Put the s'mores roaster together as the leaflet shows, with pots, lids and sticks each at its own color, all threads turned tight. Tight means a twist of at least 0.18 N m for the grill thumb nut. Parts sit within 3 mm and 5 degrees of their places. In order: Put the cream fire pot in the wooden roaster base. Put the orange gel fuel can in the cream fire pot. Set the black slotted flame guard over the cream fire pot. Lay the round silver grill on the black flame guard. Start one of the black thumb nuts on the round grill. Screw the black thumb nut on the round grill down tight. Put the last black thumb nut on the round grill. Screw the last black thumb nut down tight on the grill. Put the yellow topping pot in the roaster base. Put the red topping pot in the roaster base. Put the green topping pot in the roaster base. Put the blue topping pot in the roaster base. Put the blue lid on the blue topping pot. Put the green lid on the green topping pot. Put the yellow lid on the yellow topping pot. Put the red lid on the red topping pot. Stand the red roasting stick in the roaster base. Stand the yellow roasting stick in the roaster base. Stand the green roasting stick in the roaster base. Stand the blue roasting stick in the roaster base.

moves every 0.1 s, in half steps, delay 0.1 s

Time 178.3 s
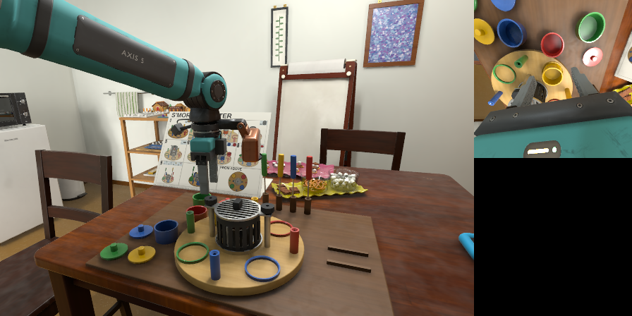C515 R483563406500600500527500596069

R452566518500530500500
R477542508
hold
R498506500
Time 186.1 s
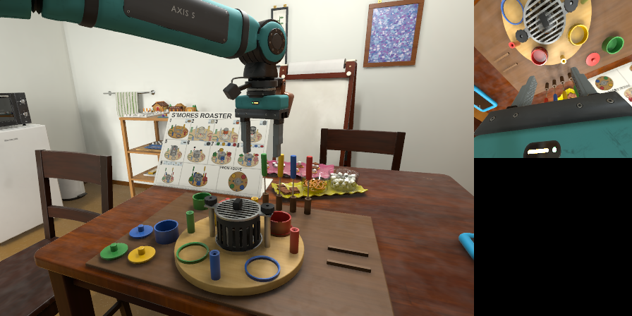C515 R517535398500600500415500553069

R391502588500400502500
R391522588500400502500
R394538587500402502500
R400556583502404502500
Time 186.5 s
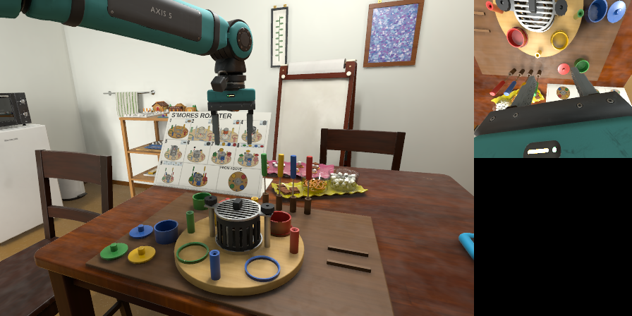C515 R500534412500600499400500500069

R406572578502408502500
R417590569502412502500
R428606558502418500500
R446620543502428500500
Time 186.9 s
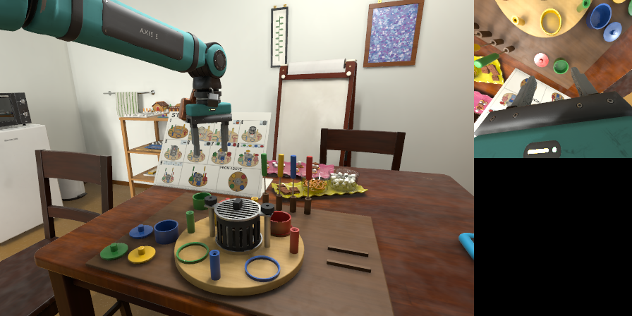C515 R484546426500600499417500445069

R461628531500438500500
R474618518500454502500
R485594509500472502500
R492564503
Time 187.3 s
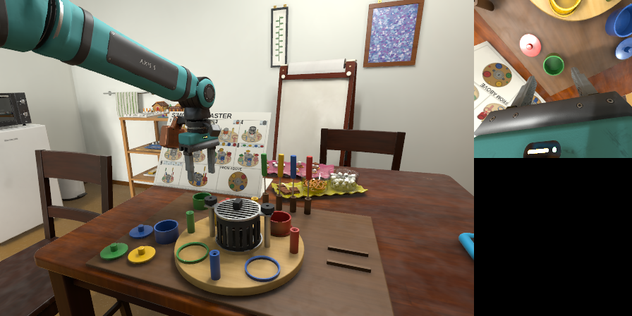C515 R478564432500600499438500422069

hold
hold
hold
R500498498
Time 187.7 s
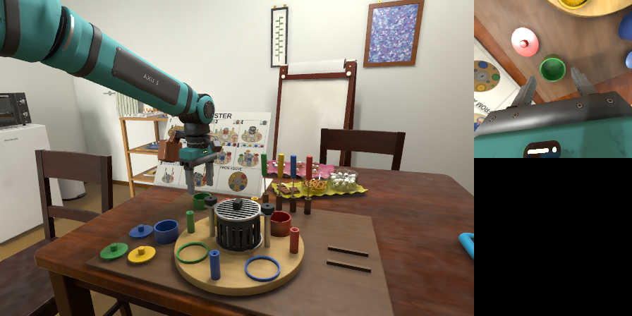C515 R477572432500600499442499418069

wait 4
R500498498
hold
hold
R500500498500482500500
R500504498500464498500
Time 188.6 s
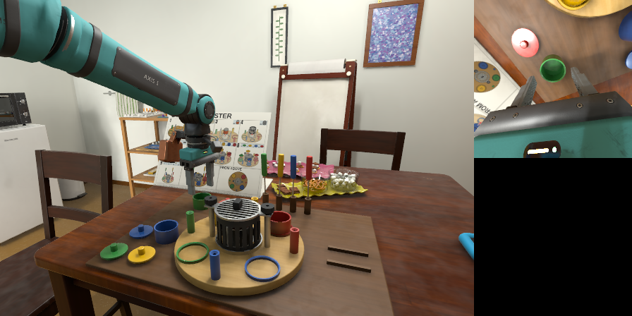C515 R477572432500600500442499418069

R500520498500446498500
R498536498502442500500
R498546498500456500500
R500546498500474500500
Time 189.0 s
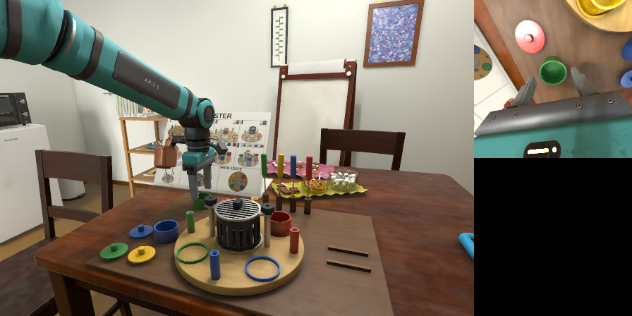C515 R477577432500600500470500405069

R500532498
R500518498500498500481
hold
hold
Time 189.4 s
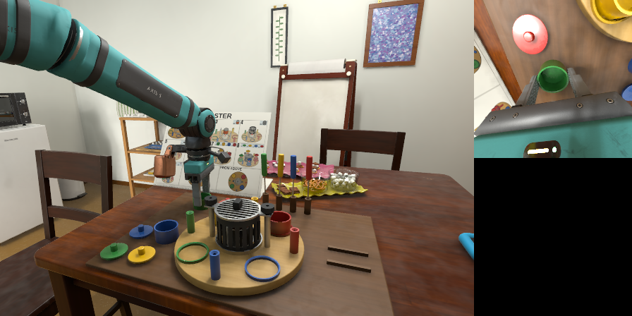C515 R478581432500600500474500403055

hold
R498496500
R498480498500500500493
R498456496500498500504
R500422480500494500500
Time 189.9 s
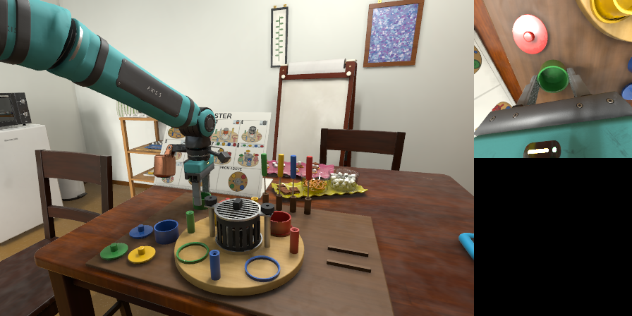C515 R478579432500600500474500403055

R502398462500488500500
R502394432500484500500
R503404408500480500500
R505422386500478500500
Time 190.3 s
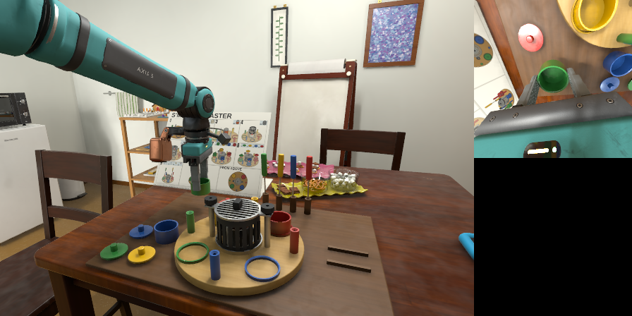C515 R478566425500600500480500402055

R506436372500476500500
R506446366500474500500
R507452364498474500500
R507456362498474500500
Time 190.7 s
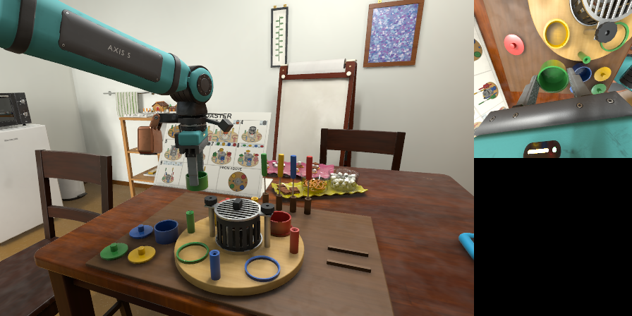C515 R479555405500600501494501400055

R507460362498474500500
R507476360498474498500
R507500364498474498500
R505540380498476498500
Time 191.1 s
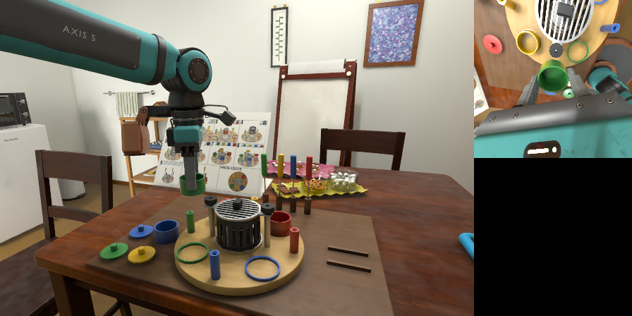C515 R480550384500600501508501400055

R505576402498480500500
R502606432498484500500
R502616458498488500500
R500602478
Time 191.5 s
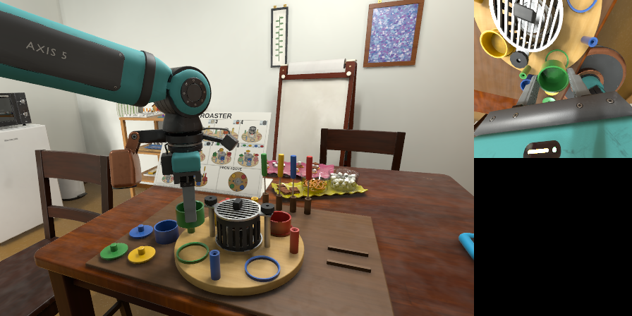C515 R481564368500600500520500402055

R499578490500496500500
R498552496
R498536498
hold
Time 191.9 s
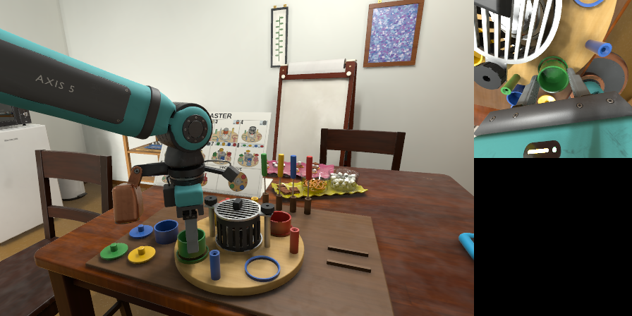C515 R481575367500600500522500402055

hold
hold
R500502498500500500511
hold
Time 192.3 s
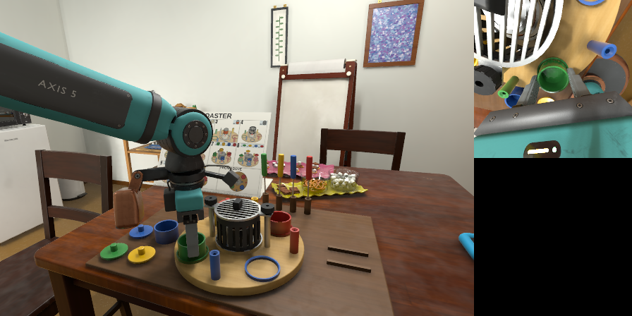C515 R481576367500600500522500402058

hold
hold
R498494500
R498480500
R498464500
